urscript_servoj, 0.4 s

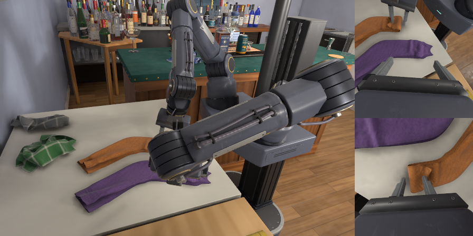R joints -29 52 14 101 -52 51 21, 419 41 808, 18 -11 -98, 83 -52 21, 44. L joints 38 49 38 71 -14 92 -122, 472 265 879, -38 -55 -74, -83 56 0, 110. Torso joints 443. Base. Camera 685 681 1301, -37 -79 -49, -91 40 4
servoj([-0.5038, 0.9033, 0.2494, 1.7599, -0.9161, 0.8972, 0.3639]) # right
rq_move(152) # right
servoj([0.6621, 0.8534, 0.6567, 1.2360, -0.2458, 1.6124, -2.1339]) # left
rq_move(0) # left
set_torso([0.443])
set_base([0.000, 0.000, 0.0000])

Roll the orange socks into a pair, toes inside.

servoj([-0.5008, 0.9174, 0.2405, 1.7580, -0.9251, 0.8846, 0.3666]) # right
rq_move(159) # right
set_base([0.000, 0.000, -0.0001])
